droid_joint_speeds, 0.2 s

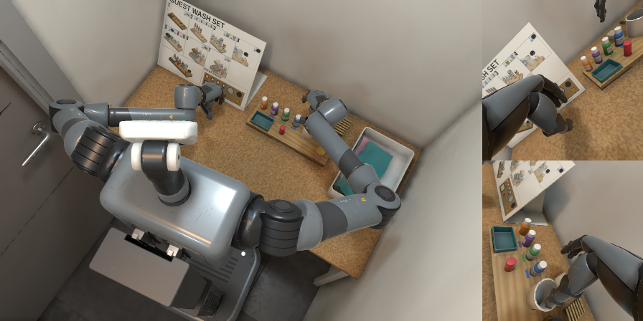R joints 44 55 -69 94 48 -35 28, 612 -166 134, -1 0 -100, 84 54 -1, 92, tips 17 -7 123, 28 100 125, 6 102 125, -17 101 121. L joints 18 57 -57 116 11 -54 63, 497 162 129, -1 0 -100, -98 19 1, 36, tips 17 -20 124, 26 -72 125, 6 -73 125, -15 -73 121. Torso joints 815. Base. Camera -107 -219 1408, 33 15 -93, 42 -91 0

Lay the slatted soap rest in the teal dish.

[-0.17, -0.04, 0.21, -0.17, -0.39, -0.15, 0.57, 0.04, 0.000, 0.000, 0.000, 0.000, 0.000, 0.000, 0.000, 0.000, 0.000, 0.000, 0.000, 0.000, 0.00, 0.00, 0.00, 0.00, 0.00, 0.00, 0.00, 0.63, 0.000, 0.000, 0.000, 0.000, 0.000, 0.000, 0.000, 0.000, 0.000, 0.000, 0.000, 0.000, 0.000, 0.000, 0.000, 0.00]
